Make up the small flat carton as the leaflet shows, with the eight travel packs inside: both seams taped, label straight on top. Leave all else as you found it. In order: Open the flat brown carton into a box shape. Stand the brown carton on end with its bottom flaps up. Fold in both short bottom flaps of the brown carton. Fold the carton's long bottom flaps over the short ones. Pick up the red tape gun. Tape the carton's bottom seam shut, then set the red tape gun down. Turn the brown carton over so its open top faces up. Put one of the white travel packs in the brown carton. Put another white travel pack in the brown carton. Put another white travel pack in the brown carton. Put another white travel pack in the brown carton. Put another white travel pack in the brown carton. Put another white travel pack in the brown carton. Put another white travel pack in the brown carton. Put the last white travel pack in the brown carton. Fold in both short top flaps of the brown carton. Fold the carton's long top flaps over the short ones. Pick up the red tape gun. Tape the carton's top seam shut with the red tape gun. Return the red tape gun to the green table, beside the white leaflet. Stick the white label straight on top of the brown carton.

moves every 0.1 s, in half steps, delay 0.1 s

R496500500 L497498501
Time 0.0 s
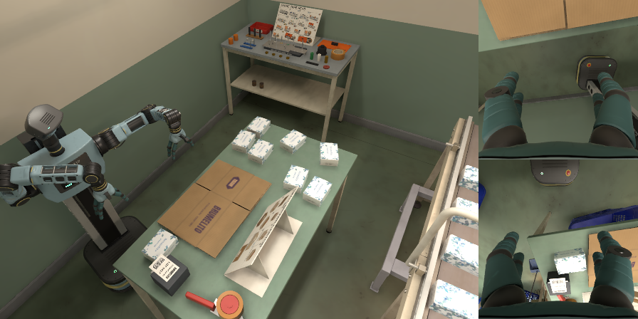C546 R342779453500600500568500573112t519434631i519566631m481566631r481434631e268709437 L406787548500600500432500427112t519566631i519434631m481434631r481566631e361765600

Lt500502499i500498499m500498499r500502499
Lt500510495i500490495m500490495r500510495
R497498501 Lt500520489i500480489m500480489r500520489
Lt500524484i500475484m500475484r500525484
Lt500519487i500480486m500480486r500520486
hold
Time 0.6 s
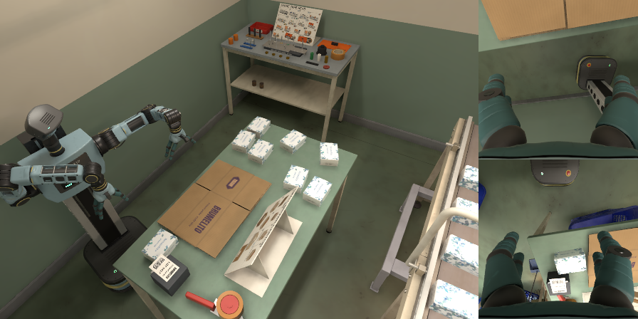C546 R342779453500600500568500573112t519434631i519566631m481566631r481434631e268709437 L407787548500600500432500427112t519591616i519410618m481410618r481589618e361765600

Li500495495m500495495r500505495
hold
hold
Rt500498499i500503499m500503499r500497499
Rt500490495i500511495m500511495r500489495
Rt500480489i500520489m500520489r500480489
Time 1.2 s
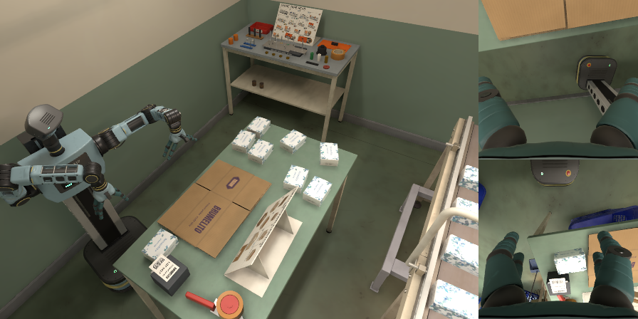C546 R342779453500600500568500573112t519434631i519566631m481566631r481434631e268709437 L407787548500600500432500427112t519594613i519406613m481406613r481594613e361765600

Rt500476484i500524484m500524484r500476484
Rt500481486i500520485m500520485r500480485 L496498498
Ri500512490m500512490r500488490
hold
hold
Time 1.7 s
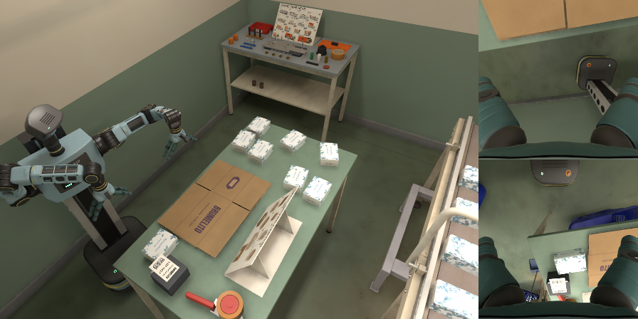C546 R342779453500600500568500573112t519406613i519593614m481593614r481407614e268709437 L406787548500600500432500426112t519594613i519406613m481406613r481594613e361765600

R492496494500498500500t500501501i500499501m500499501r500501501 L498498499499502497500t500499501i500501501m500501501r500499501
R471476473496484503500t500513509i500487509m500487509r500513509 L503496495496506485500t500487509i500513509m500513509r500487509
R446454447493470505500 L508494488494512471500e488518507
R426436428489458508500t500512507i500488507m500488507r500512507 L511492481493516459500i500511506m500511506r500488508e483528512
R419430420488454510500t500511506i500489506m500489506r500511506e435496450 L513490478492520454500t500491505i500509504m500509504r500489506
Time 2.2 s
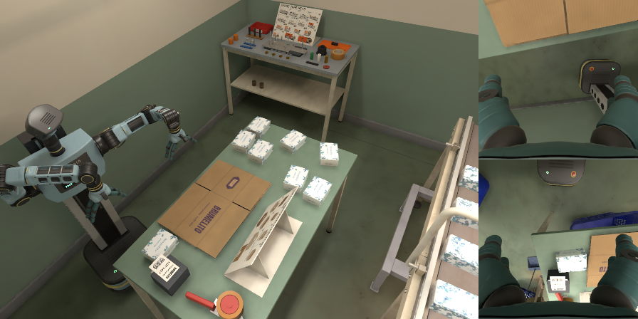C546 R336774447498600497558503581112t519418621i519583621m481583621r481417621e262708433 L408787546511599498429506430112t519582622i519417621m481417621r481582621e359767601

R428436425488452512500t500511507i500490506m500490506r500510506e447504449 L516490477491520451500t500491505i500509505m500509505r500491505
R445450431488452512500t500511507i500488508m500488508r500512508e464508460 L518492477491522451500t500490506i500512508m500512508r500488507
R466466441488450512500t500510506i500489507m500489507r500511507 L519492478491522451500t500487506i500511507m500511507r500488506
R484480450487450514500t500511504i500489505m500489505r500512505 L519492480491520451500t500488505i500511506m500511506r500489505
R496490458487450514500t500511501i500487502m500487502r500513502 L517492479488520452500t500490503i500513503m500513503r500490503e463550516
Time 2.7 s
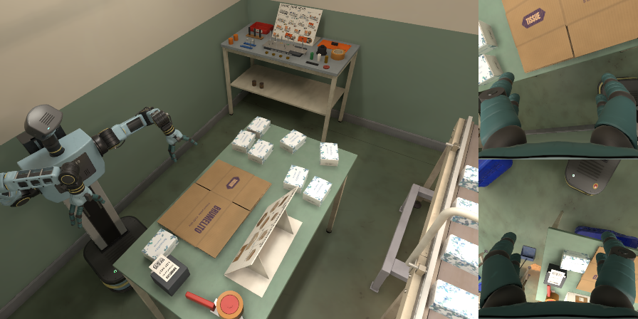C546 R327765433494599488528513595112t519434631i519567630m481567630r481433630e254709426 L413785542542590488425527439112t519566630i519432630m481432630r481567630e354773605

R501496461488450512500t500513501i500488501m500488501r500512501 L517492479489520450500t500487501i500512501m500512501r500486501
R503498462488450512500t500511500i500488500m500488500r500512500 L515492478491522451500t500488500i500512500m500512500r500487500
R503498462488450512500t500512500i500489500m500489500r500511500 L517492479491522451500t500489500i500511500m500511500r500488500
R503498462488450510500t500511500i500489500m500489500r500511500 L517492479491522451500t500489500i500512500m500512500r500489500
R505498462487450509500t500511500i500489500m500489500r500511500 L517494479491522451500t500488500i500512500m500512500r500488500
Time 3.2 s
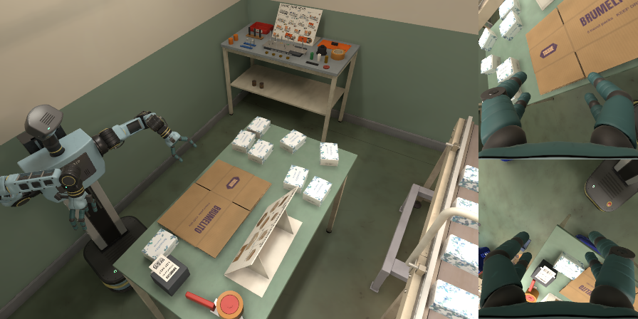C546 R327764426491597479496521598084t519452631i519551631m481551631r481449631e256710424 L417784538564573476429545447086t519550631i519448631m481448631r481551631e348781607

R505498462487452509500t500511500i500489500m500489500r500511500 L517494479491520451500t500489500i500511500m500511500r500488500
R505498462487452509500t500511500i500489500m500489500r500511500 L518494477489520450500t500489500i500511500m500511500r500488500
R503498462488452510500t500511500i500489500m500489500r500511500 L519494480489520450500t500488500i500512500m500512500r500488500
R502498463488450510500t500505500i500489500m500489500r500511500 L519494480489522450500t500488500i500512500m500512500r500488500e444556491
R502498463488450510500t500505500i500495500m500495500r500505500 L519494480491522451500t500488500i500512500m500512500r500488500e448556488
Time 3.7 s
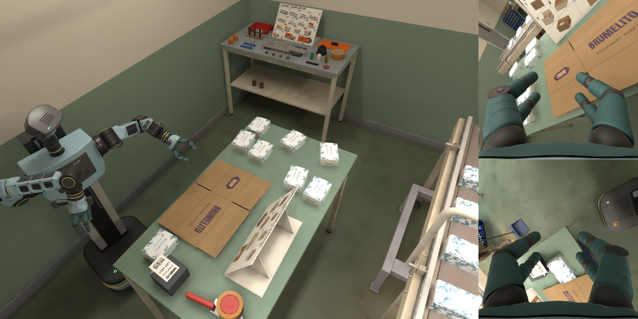C546 R329764418494595469463527589051t519468631i519536632m481536632r481465632e257712422 L422782533580547462440564452051t519532631i519464631m481464631r481534631e337789608

R504498464488450510500i500495500m500495500r500505500 L519494478491522451500t500494500i500512500m500512500r500488500
R505498462487450509500t500506499i500493499m500493499r500507499 L519496478491522451500t500494500i500511500m500511500r500494500
R503498462486450511500t500513497i500480495m500480495r500520495 L521496479491520451500i500506500m500506500r500495500
R503498462486450511500t500500499i500498500m500498500r500501500 L521498479491520451500t500496499i500505499m500505499r500494499
R504498464488450510500t500496501e487504491 L518498477491520451500t500488496i500516494m500516494r500482494
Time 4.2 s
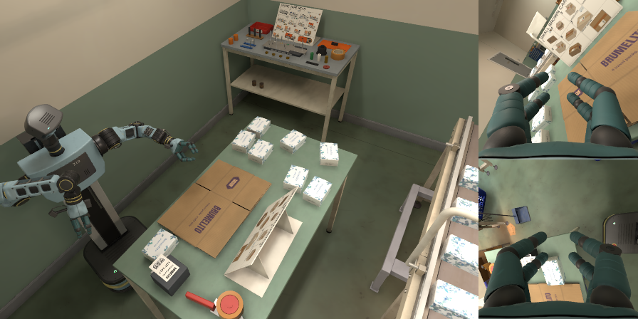C546 R331764410500591459431529566025t519479630i519520629m481520629r481480629e255714419 L427781528584514447459580455025t519520631i519479631m481479631r481521631e328800606

R507500463488452510500 L507498463492522454500t500499500i500501500m500501500r500499500
R510504465488452510500 L493496445493522454500t500503501
R514510467488450510500t500499500i500502500m500502500 L473496418498520459500
R518514469488450510500 L456498394501520462500
R523520471488450510500 L443496376501520465500
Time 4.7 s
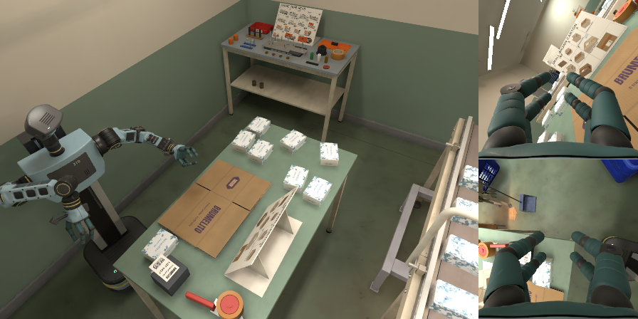C546 R333764404507589454413528540039t519472631i519527631m481527631r481472631e253715417 L427780518577489437476587457022t519520631i519481631m481481631r481519631e328805602

R528524476488450510500 L435496368503520466500
R533530478487450509500 L433494365503520466500
R538534481487450509500 L433496369506520465500
R540538482488450510500 L436496384508522466500
R542540483489450508500 L439500406511524463500
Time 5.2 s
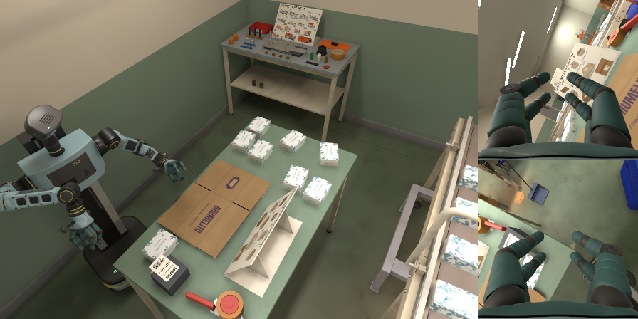C546 R340770399517586451403523506040t519472631i519528631m481528631r481472631e255718414 L415779493564474428493592460024t519520631i519480631m481480631r481519631e331818588

R542540483489450508500 L444502437512526461500
R542540483489450508500 L450506465515528461500
R543540485488450510500 L455508483518530460500
R544540484487450509500e520522492 L457508492518530458500
R544540484487450509500 L460508496518530458500
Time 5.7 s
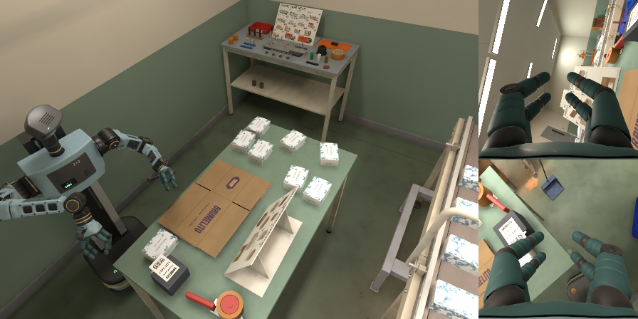C546 R350779395528584453406514468040t519472631i519528631m481528631r481472631e259724411 L403780482540467415513594470024t519520631i519480631m481480631r481519631e340811591

R543540481489450508500 L460508496518530458500
R542540483489450508500 L460508496518530458500
R543540481489450508500 L458508495520528459500
R543540481489450508500 L458506495518528458500
R540538482489454508500 L457506497518528458500
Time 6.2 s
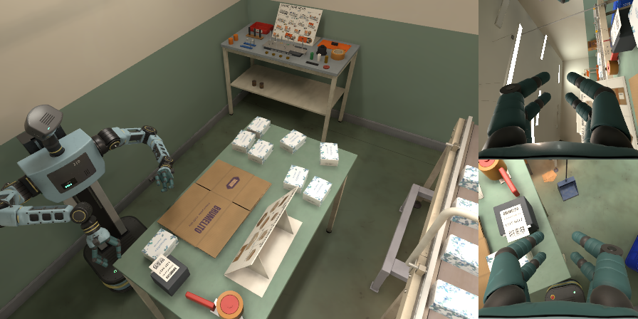C546 R360787391538583458422504438040t519472631i519528631m481528631r481472631e263730409 L395781480513471405535591477024t519520631i519480631m481480631r481519631e348799598

R529526487491466505500 L458506495518530458500
R514514494495480502500 L458504495518530458500
R505504498 L458504495518530458500
L457504497518528458500
L455504496518528458500
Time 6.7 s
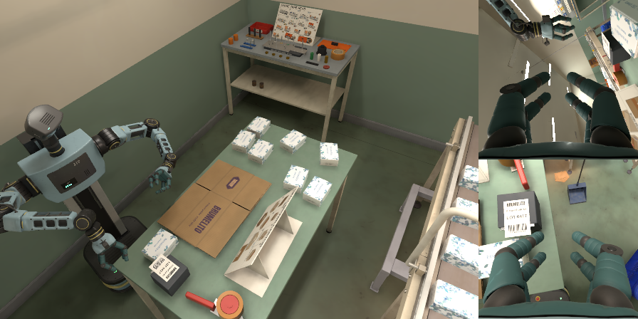C546 R364790390542582461432500427040t519472631i519528631m481528631r481472631e265733408 L388783480490481402553582478024t519520631i519480631m481480631r481519631e354789599

L458504495518528458500
L458504495518530458500
L458504495518530458500
L455504496518530458500
L455504496518528458500
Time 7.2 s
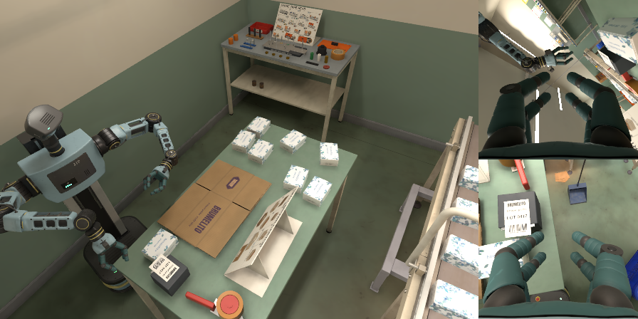C546 R364791390542582461432500427040t519472631i519528631m481528631r481472631e265733408 L379785478466501406572565475024t519520631i519480631m481480631r481519631e361776598

L455504496518528458500
L456502494518528458500
L456502494518528458500
L453502495518530458500
L453504495518528458500
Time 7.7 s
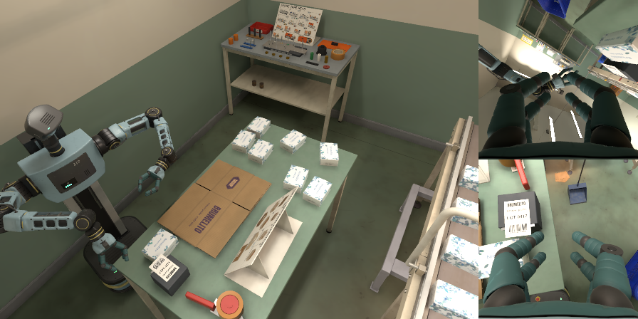C546 R364791390542582461432500427040t519472631i519528631m481528631r481472631e265733408 L370786477453524415582546467024t519520631i519480631m481480631r481519631e366765594

L455504496518528458500
L455504496518528458500
L453504495518528460500
L454504493518528458500
L454502493518528458500
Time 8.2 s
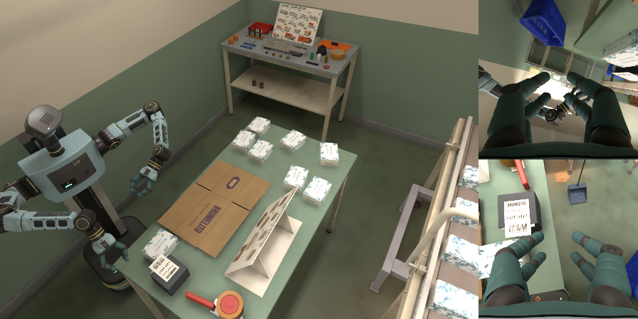C546 R364791390542582461432500427040t519472631i519528631m481528631r481472631e265733408 L362788476448548429585527456024t519520631i519480631m481480631r481519631e369750588

L454502493518530458500
L454504493518530458500
L453504492518528458500
L452504494518528460500
L453504495518528460500
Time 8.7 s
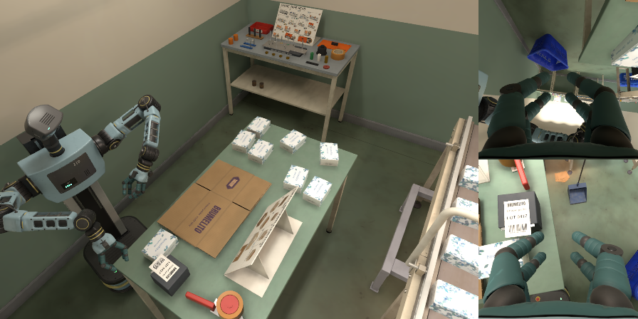C546 R364791390542582461432500427040t519472631i519528631m481528631r481472631e265733408 L353789475453570447580509441024t519520631i519480631m481480631r481519631e369734579

L456504494517528461500
L466504497512520470500
hold
hold
hold
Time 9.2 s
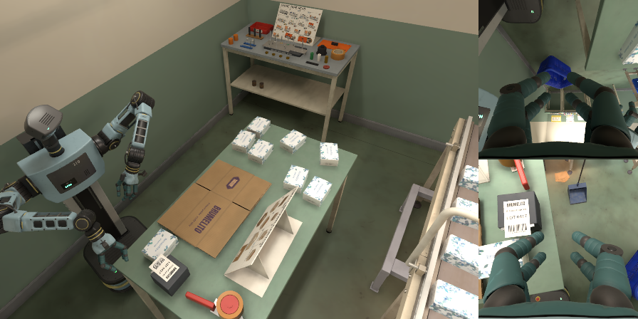C546 R364791390542582461432500427040t519472631i519528631m481528631r481472631e265733408 L348790475461582458573500432024t519520631i519480631m481480631r481519631e366724572

hold
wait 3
R496498500 L497498501
R495498502 L496498500
hold
hold
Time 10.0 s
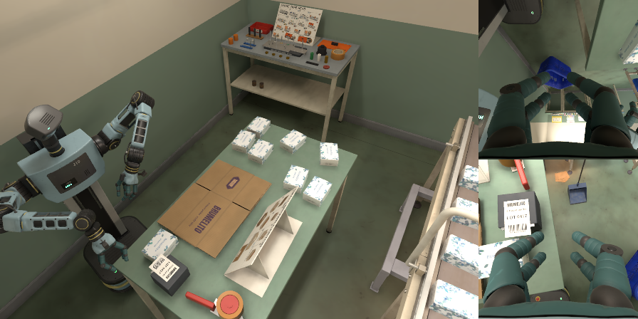C546 R363790390542582461432500427040t519472631i519528631m481528631r481472631e264733408 L347790475461582458573500432024t519520631i519480631m481480631r481519631e366724571

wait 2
R497496501 L497496501
R497486501e504488502 L497486501e500484496
R497472501e504472502 L497472501e500470496
R496456500e504456502 L497456501e500454496
R496442500e502448501 L497442501e499446497
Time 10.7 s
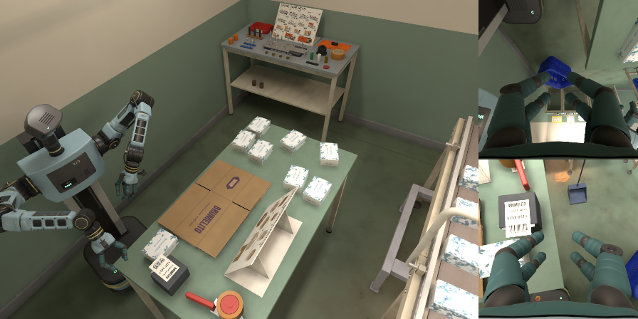C546 R363788390542582461432500427040t519472631i519528631m481528631r481472631e264729408 L347788475461582458573500432024t519520631i519480631m481480631r481519631e366720571

R497432501e502444501 L497432501e498442499
R497432501e504444502 L497434501e498440499
R497436501e504444502 L497438501e499442497
R497440501e504446502 L497442501e501444498
R497444501e504448500 L497444501e502446496
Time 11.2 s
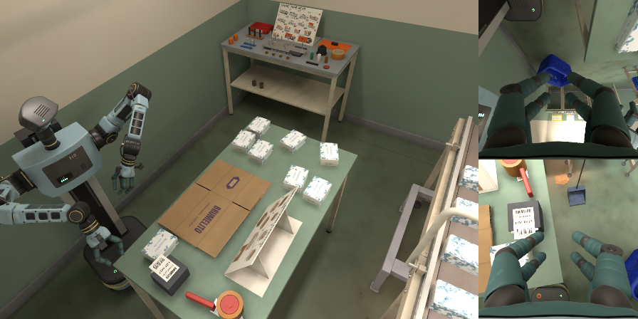C546 R363776390542582461432500427040t519472631i519528631m481528631r481472631e264718408 L347775475461582458573500432024t519520631i519480631m481480631r481519631e365709572

R497446501e504448500 L497444501e502446496
R497446501e504448500 L497444501e502444496
R497444501e504446500 L497444501e502444496
R497442501e504446500 L497444501e502444496
R497444501e504446500 L497444501e502444496
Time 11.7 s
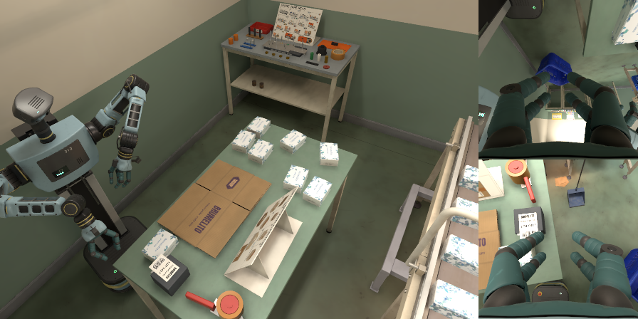C546 R363765390542582461432500427040t519472631i519528631m481528631r481472631e264707408 L347765475461582458573500432024t519520631i519480631m481480631r481519631e365698572

R497442501e503446499 L497442501e502444496
R497444501e503446499 L497444501e502444496
R496450500e504448500 L497450501e504444495
R496462500e504456500 L497462501e505452494
hold
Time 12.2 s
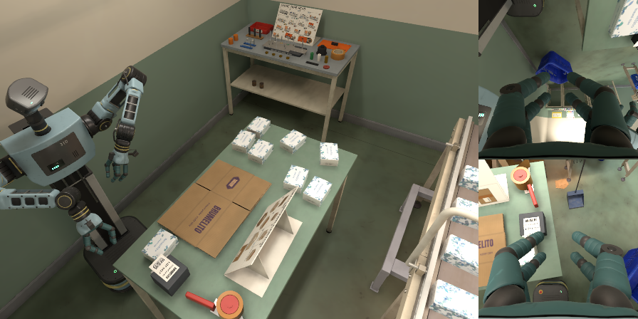C546 R363755390542582461432500427040t519472631i519528631m481528631r481472631e264698408 L347755475461582458573500432024t519520631i519480631m481480631r481519631e366689572

hold
hold
hold
hold
B501502500
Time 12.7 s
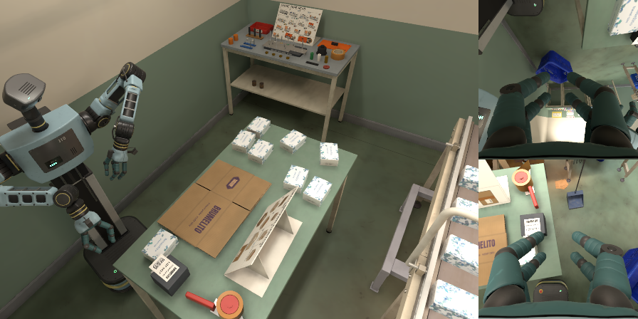C546 R363753390542582461432500427040t519472631i519528631m481528631r481472631e264695408 L347752475461582458573500432024t519520631i519480631m481480631r481519631e366685571

B503507501
B505514503
B507522505
B510529506
B513535507
